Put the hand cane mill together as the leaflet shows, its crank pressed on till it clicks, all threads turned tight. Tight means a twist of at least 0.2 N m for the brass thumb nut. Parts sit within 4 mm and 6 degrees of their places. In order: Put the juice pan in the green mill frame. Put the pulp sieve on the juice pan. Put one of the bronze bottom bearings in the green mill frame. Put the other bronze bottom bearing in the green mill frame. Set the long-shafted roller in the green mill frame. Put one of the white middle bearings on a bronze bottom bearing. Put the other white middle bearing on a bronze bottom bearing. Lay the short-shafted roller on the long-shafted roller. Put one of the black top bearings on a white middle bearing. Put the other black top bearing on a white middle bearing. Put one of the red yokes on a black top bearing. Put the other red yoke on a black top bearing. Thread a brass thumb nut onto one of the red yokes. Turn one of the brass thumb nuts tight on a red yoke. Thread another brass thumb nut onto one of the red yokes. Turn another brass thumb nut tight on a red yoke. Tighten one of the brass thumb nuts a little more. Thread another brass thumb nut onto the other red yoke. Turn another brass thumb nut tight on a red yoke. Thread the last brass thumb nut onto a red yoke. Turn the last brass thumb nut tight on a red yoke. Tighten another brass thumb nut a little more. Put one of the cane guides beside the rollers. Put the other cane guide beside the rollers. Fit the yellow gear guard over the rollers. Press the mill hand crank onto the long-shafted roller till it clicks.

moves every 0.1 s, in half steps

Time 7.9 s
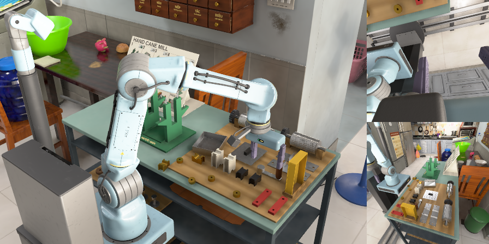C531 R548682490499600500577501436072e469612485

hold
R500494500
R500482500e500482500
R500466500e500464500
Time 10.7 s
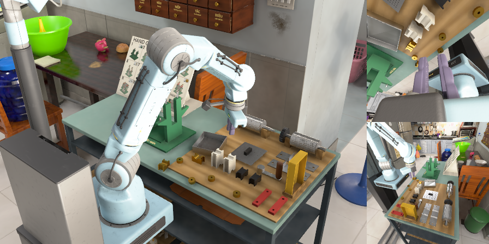C531 R534696549488599505520507402015e490600497

R476550595499530506500
R479550594499530508500
R477550593499530508500
R476550597499530508500
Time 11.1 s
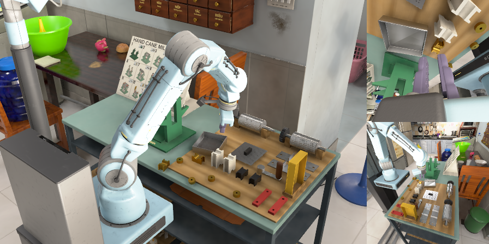C531 R530707570484599506498506400015e501607510

R477550593499530506500
R478550596499532508500
R478550596499532508500e531546572
R478550596497530508500e527548573
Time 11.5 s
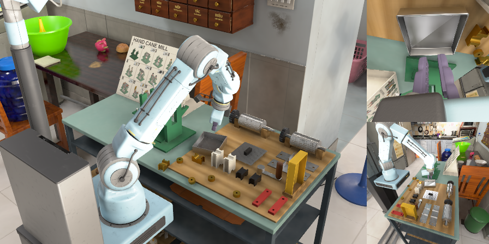C531 R525718591480598508474503403015e508616526

R479548590497528508500
R482538574499522506500
R487528555499518504500
R493516529500510502500
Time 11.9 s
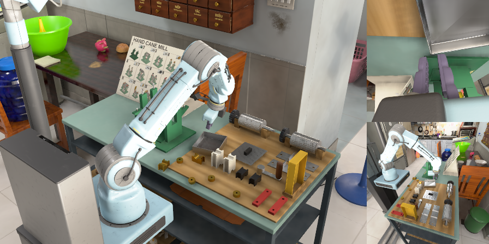C531 R521726606478597510459500409015e511625540

hold
hold
R500498500
hold
hold
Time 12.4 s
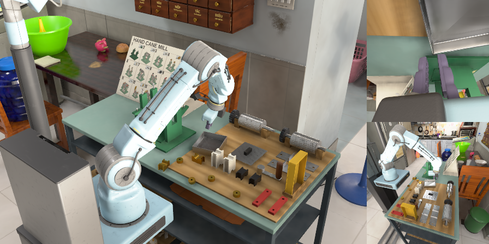C531 R521726606478597510459500409015e511626540

R498516498
R497534495
R496538497
R494532499
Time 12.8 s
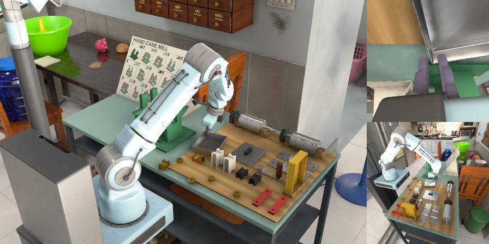C531 R520732605478597510459500409015e512628542

R494524499
R494516497
hold
hold
hold
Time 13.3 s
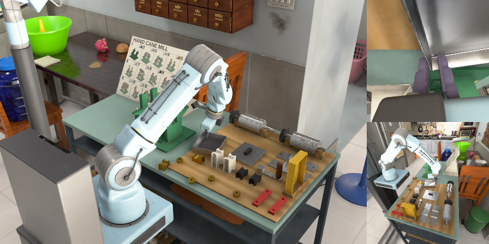C531 R519735605478597510459500409015e513630543

R500500500500500502485
hold
hold
hold
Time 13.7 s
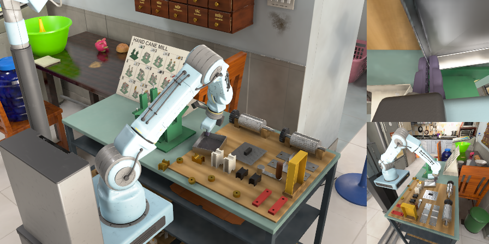C531 R519735605477597510459500409003e513630543

hold
hold
R500486500
R500464502500502498500
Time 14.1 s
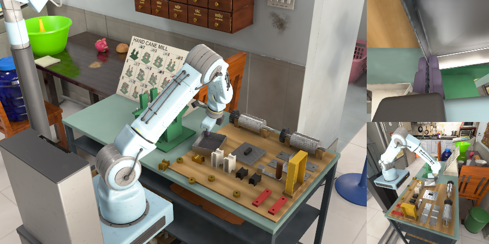C531 R520733605477597510459500409002e513629543

R498436502500506498500
R496410501498508500500e470456473
R493396505498508500500
R489394508500508500500
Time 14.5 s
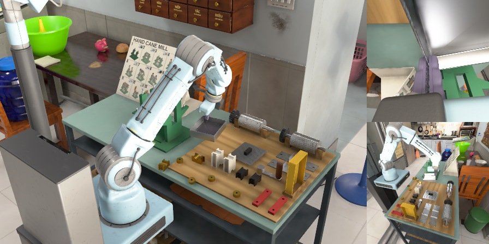C531 R518714606479597511454500411002e506620538

R482396513500510500500
R475398516500510500500
R464400522500510500500
R455408529500510502500
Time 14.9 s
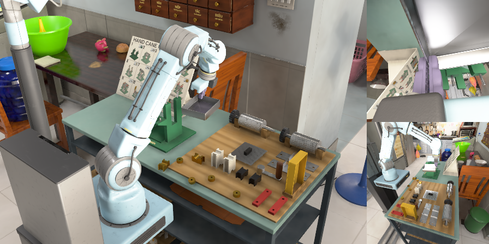C531 R513694609480597513448500415002e495611534

R444418535498510502500e461478504
R432434544500508500500e464484510
R423450550500508500500
R416468553500510500500
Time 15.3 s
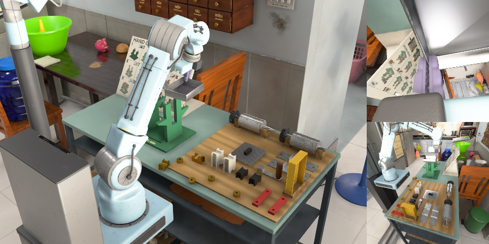C531 R497678620481597514441500419002e487607537

R412486556500510500500
R412502556500508500500
R423512550500508500500
R437516538500506500500
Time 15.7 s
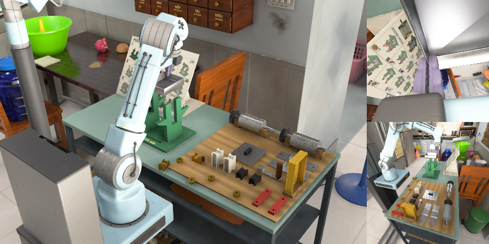C531 R479679632482597515436500423002e479608545

R462514522500504500500
R484508510
hold
R500498498500500502500
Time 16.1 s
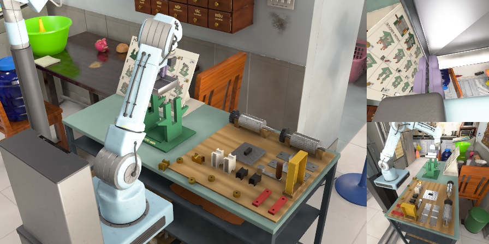C531 R476681634482597516435501424002e477609548

hold
hold
R500516500500500502500e514508502
R500536500499500506500
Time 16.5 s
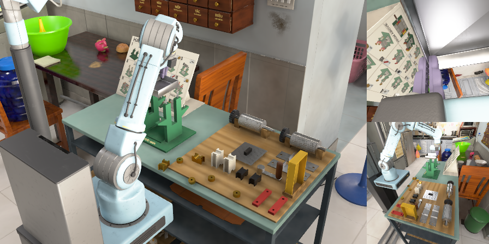C531 R476683634481597516435500424002e479609548

R500556500
R498568500
R500570500
R500570500
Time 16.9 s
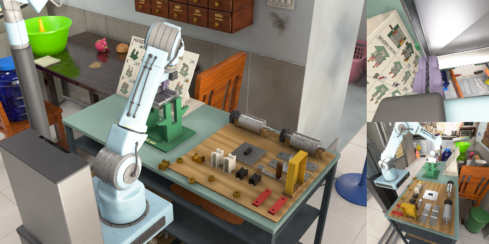C531 R476696634479597516435498424002e482613552

R500560498
R500546498500500500500
R500522498
R498506500
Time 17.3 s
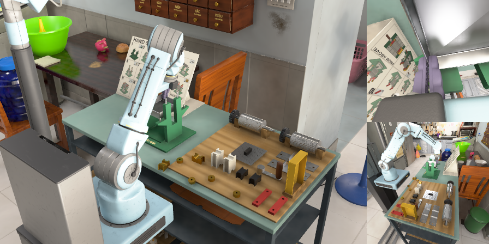C531 R476706634479597516435499424002e484616555

hold
hold
R502512500
R502526500
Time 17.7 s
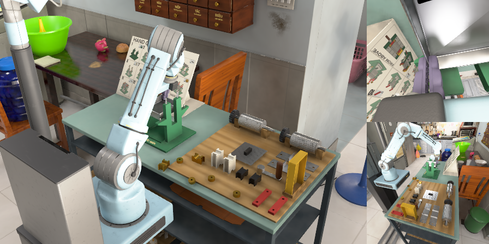C531 R476708634479597516435499424002e484617555

R500542500
R500552498e515522519
R500562498e517528523
R502564500e514530525
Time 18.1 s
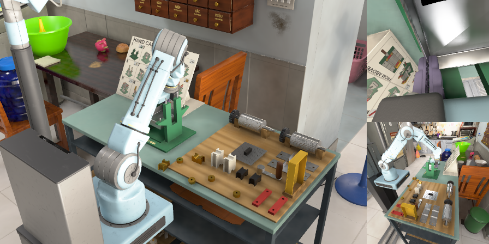C531 R476720634479597516435499424002e487621559

R498562500e512530526
R498556498e510528524
R500542498
R500528500
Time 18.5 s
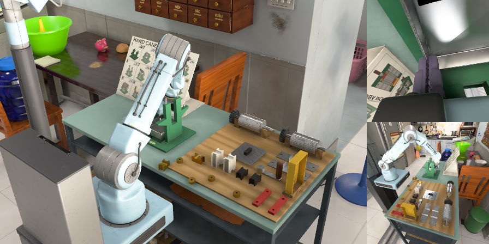C531 R476731634479597516435499424002e489627564

R500518500
R500514500
hold
hold
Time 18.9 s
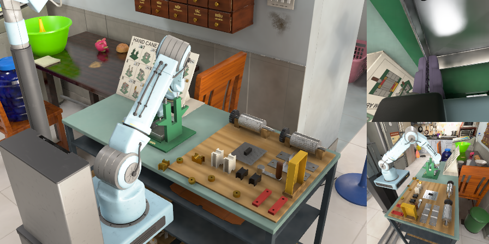C531 R476734634480597516435499424002e489629566

hold
R500500500500500500540
R500500500500500500540
R500500500500500500540
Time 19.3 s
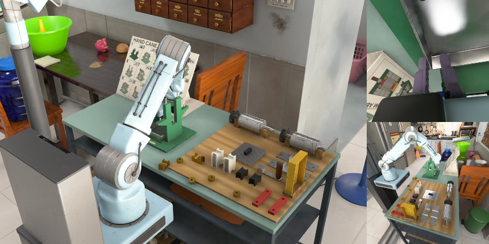C531 R476734634480597516435499424024e489629566

R500500500500500500532
hold
hold
R502490500
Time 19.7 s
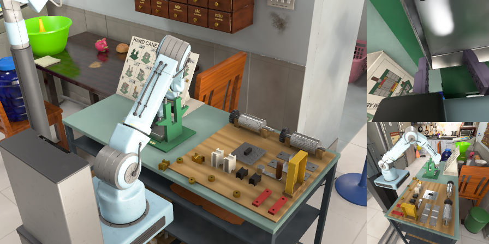C531 R476734634480597516435499424050e489629566

R502468500
R502442502
R502422502
R500410502
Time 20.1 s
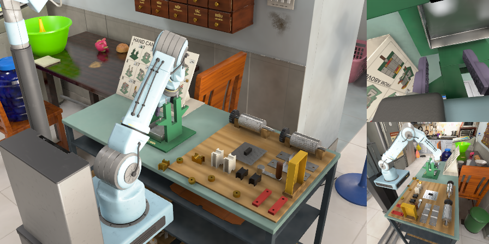C531 R476720634480597516435499424050e487623561

R500404500e486460463
R500404500e488464464
R502406500e483468467
R500404500e481470468
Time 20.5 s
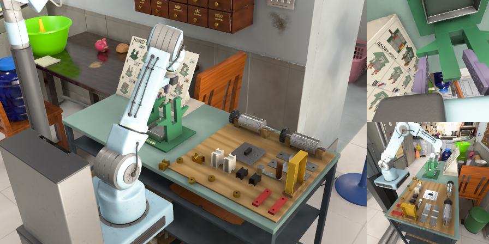C531 R476699634480597516435499424050e484615553

R500404498e482472471
R523420485498496498500
R554450464499492496500
R581480448497490493500
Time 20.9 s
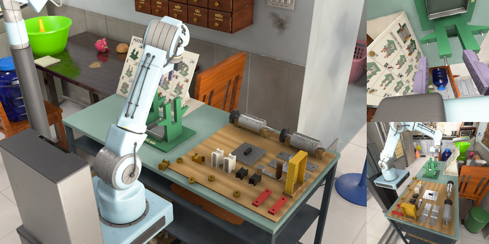C531 R484684629481597515438500422050e482609546

R591500442497488493500
R590514444497486491500
R586526443497486491500
R586534443497488491500e537506474
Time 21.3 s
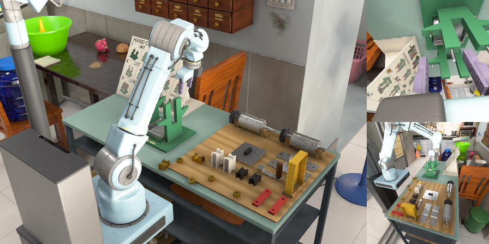C531 R503688616485598511446501416050e487608539

R586540445497488493500
R584544447497488493500
R582548447495488493500
R577550448495488493500
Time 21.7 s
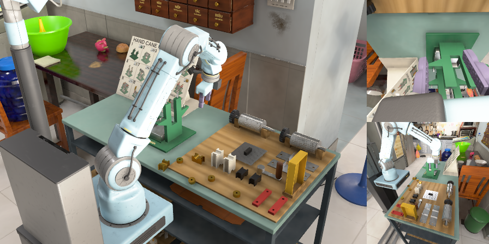C531 R521698604489599507454501411050e496611534

R579554450497488491500
R577556450497486491500
R575556449495486493500e547528485
R575558451495488493500
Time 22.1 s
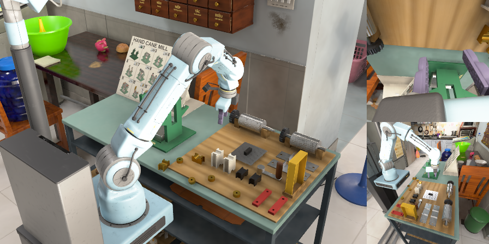C531 R538710593494600504464501407050e505616531

R577562452497488493500
R573562453497488493500
R571562453495488493500
R562556457495490495500
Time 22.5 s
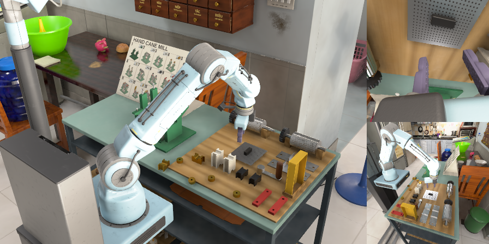C531 R552722584497600501472500404050e514623530

R548544469497492495500
R532530479499494496500
R514512490
hold
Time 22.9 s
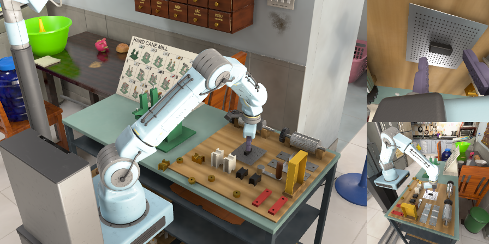C531 R559729579499600500476499403050e519628529

hold
hold
R500516502
R498530502
R498536500e515518505
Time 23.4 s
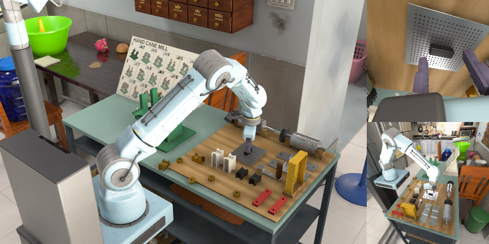C531 R559732579499600499476499403050e520629530

R498528498e514516502
R498522498e508512501
R498514498
R500506498
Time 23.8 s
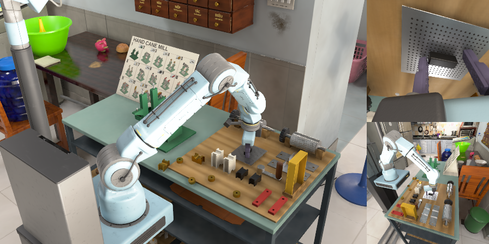C531 R558737579499600499476499403050e522632530

R500502498
hold
hold
R500498500500500500460
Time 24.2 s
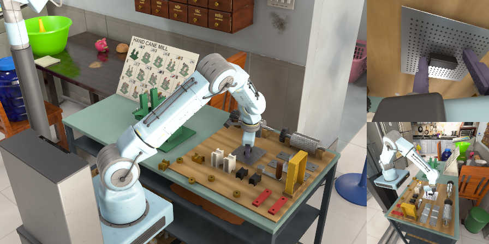C531 R558737579499600499476499403050e522632530

R500500500500500500460
R500500500500500500460
R500500500500500500460
R500500500500500500490
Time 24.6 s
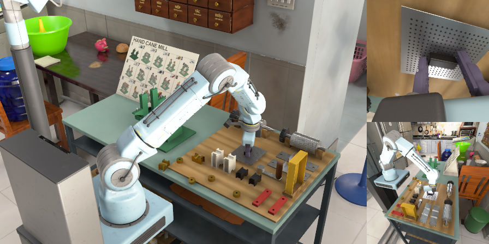C531 R558737579500600499476499403041e522632530

R500500500500500500490
R500498502500500500490
R491482505
R476462512
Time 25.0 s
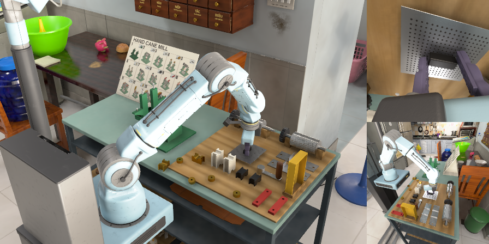C531 R557735579500600500476499403041e521631530

R452446522
R434438534
R425430538
R425428536
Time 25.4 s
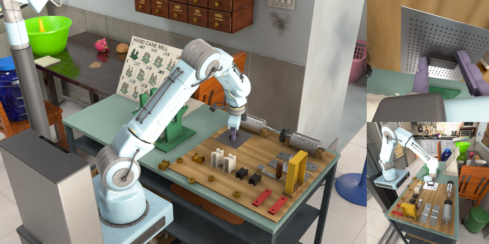C531 R543721587500600500476500403041e511621532

R427426537e447456501
R429428535e451462500
R429426537e449464500
R425426538
